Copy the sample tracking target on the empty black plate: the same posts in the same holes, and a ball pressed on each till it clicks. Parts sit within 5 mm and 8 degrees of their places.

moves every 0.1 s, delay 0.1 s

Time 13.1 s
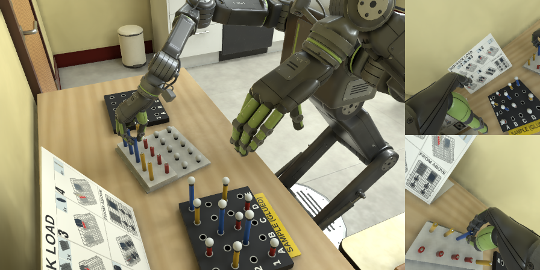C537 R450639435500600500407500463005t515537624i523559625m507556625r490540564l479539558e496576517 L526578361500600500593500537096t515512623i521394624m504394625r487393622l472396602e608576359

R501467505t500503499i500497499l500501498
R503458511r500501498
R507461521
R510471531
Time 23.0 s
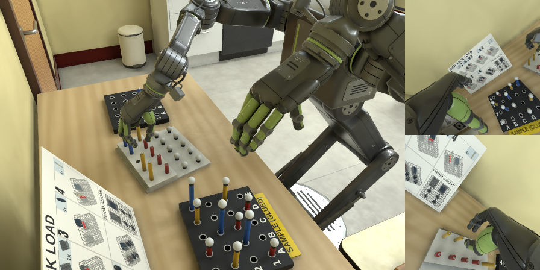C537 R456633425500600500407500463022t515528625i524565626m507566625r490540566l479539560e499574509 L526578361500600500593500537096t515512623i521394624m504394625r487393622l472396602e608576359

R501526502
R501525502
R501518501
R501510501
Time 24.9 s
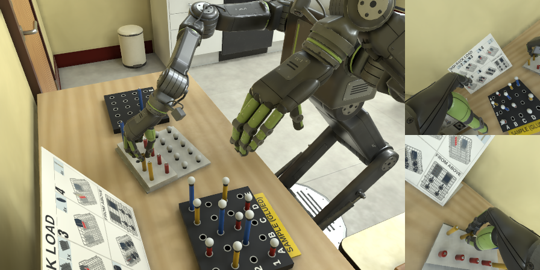C537 R456647426500600500407500463005t515536625i524553626m507557626r490540566l479539560e499581508 L526578361500600500593500537096t515512623i521394624m504394625r487393622l472396602e608576359

R500480502
R495472505500501500500t500505499r500500497
R488468510500502500500r499501498l500501498
R476473517500504500500
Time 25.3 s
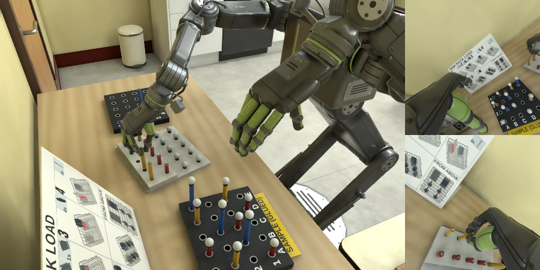C537 R455640426500600500407500463004t515537625i524554626m507558626r491540563l479539557e499577509 L526578361500600500593500537096t515512623i521394624m504394625r487393622l472396602e608576359

R466482524500505500500
R461491531500506500500
R460496535500506500500
R464498539500507500500
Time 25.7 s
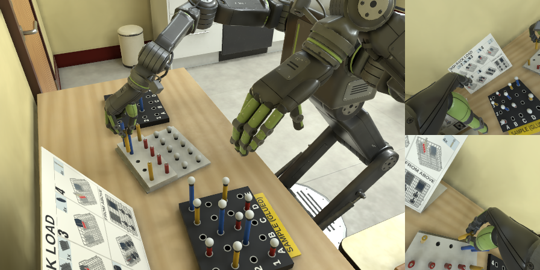C537 R440632437500600500404500471004t515537625i524554626m507558626r490541561l478541555e497576515 L526578361500600500593500537096t515512623i521394624m504394625r487393622l472396602e608576359

R468498542500507501500
R471498545500508501500
R473498547500508501500
R475498548500508500500
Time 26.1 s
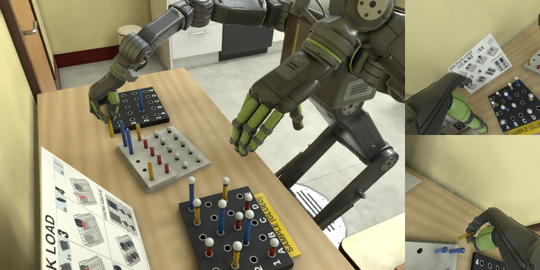C537 R426631455500600500402500481004t515537625i524554626m507558626r490541561l478541555e494576524 L526578361500600500593500537096t515512623i521394624m504394625r487393622l472396602e608576359

R478497548500508500500
R480498550500509500500
R482498551500508501500
R485498552500508500500i500498499m499497498r500501499
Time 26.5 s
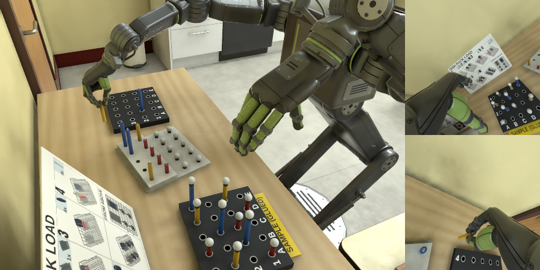C537 R416631476500600500400500494004t515537625i524554626m507558626r490541561l478541555e493576536 L526578361500600500593500537096t515512623i521394624m504394625r487393622l472396602e608576359

R489498552500508500500e501496528
R493498553500507500500e503495532
R497498553500507500500
R502501552500506500500
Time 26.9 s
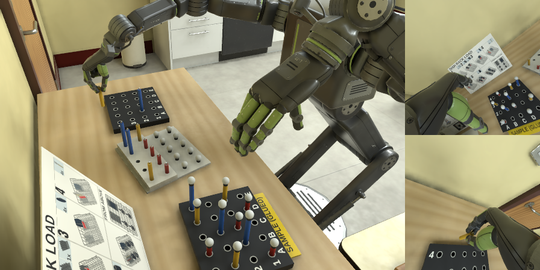C537 R412630498500600500400500505004t515537625i524554625m506558625r490541561l478541555e494575550 L526578361500600500593500537096t515512623i521394624m504394625r487393622l472396602e608576359

R506506549500505500500
R506514539500504500500
R504521526500503500500
R503521513501502500500
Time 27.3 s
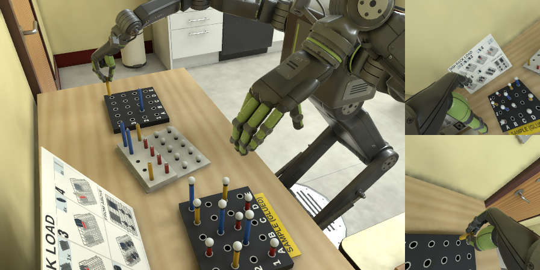C537 R413635516500600500401500512004t515537625i524553625m506558625r490541561l479541555e497576563 L526578362500600500593500537096t515512623i521394624m504394625r487393622l472396602e608576359

R502515505
R501509501500501500500
R501504501
hold
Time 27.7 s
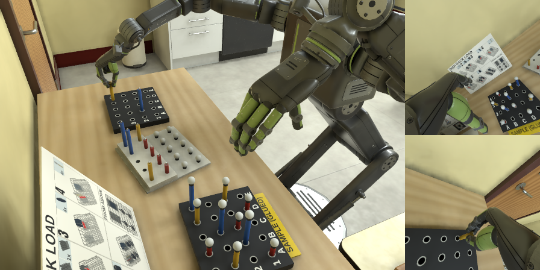C537 R413641518500600500401500514004t515537625i524553625m506558625r490541561l479541555e497578563 L526578361500600500593500537096t515512623i521394624m504394625r487393622l472396602e608576359

hold
hold
R501499500
R501501498
R501502497
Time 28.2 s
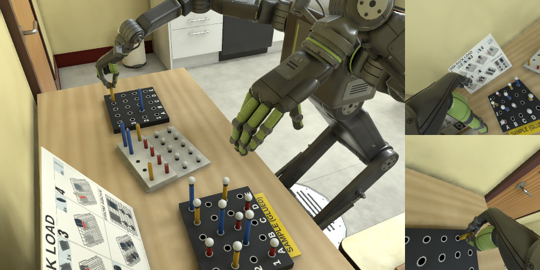C537 R413642518500600500401500514004t515537625i524553625m506558625r490541561l479541555e497578563 L526578362500600500593500537096t515512623i521394624m504394625r487393622l472396602e608576359

R502503497
R502502498
R501502500
R500501501
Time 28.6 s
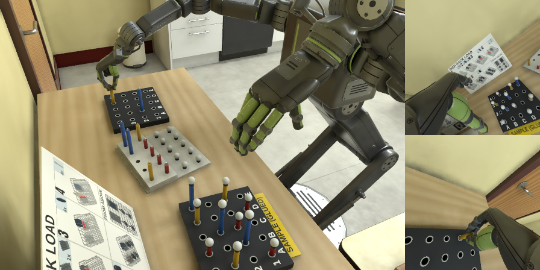C537 R414643517500600500401500514004t515537625i524553625m506558625r490541561l479541555e496579562 L526578362500600500593500537096t515512623i521394624m504394625r487393622l472396602e608576359

R500501502
R500501501
R500502502
R501502501
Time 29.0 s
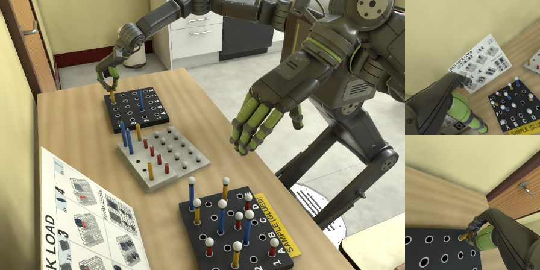C537 R413644517500600500401500514004t515537625i524553625m506558625r490541561l479541555e496580562 L526578362500600500593500537096t515512623i521394624m504394625r487393622l472396602e608576359

R501502501
R501503501
R501504502
R500504502
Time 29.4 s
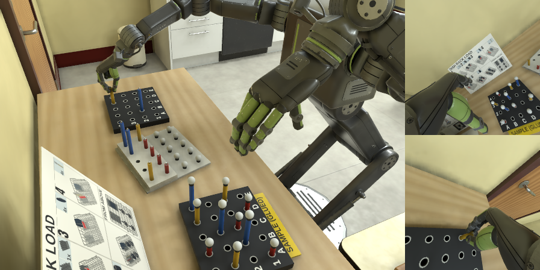C537 R413646518500600500401500514004t515537625i524553625m506558625r490541561l479541555e496581562 L526578362500600500593500537096t515512623i521394624m504394625r487393622l472396602e608576359

R500503502
hold
hold
R501499500
hold
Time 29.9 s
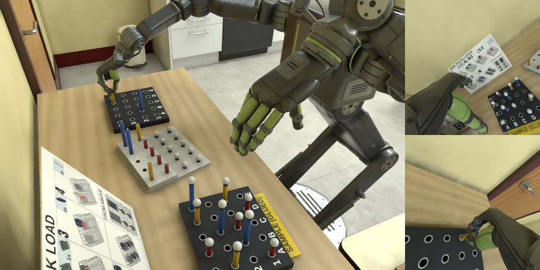C537 R413647518500600500401500514004t515537625i524553625m506558625r490541561l479541555e496581562 L526578362500600500593500537096t515512623i521394624m504394625r487393622l472396602e608576359

hold
R501499501
Rt500503499i500499500m500499500
R501498501t500501500i500499500m500499500
Rt500498500i500502500m500502500
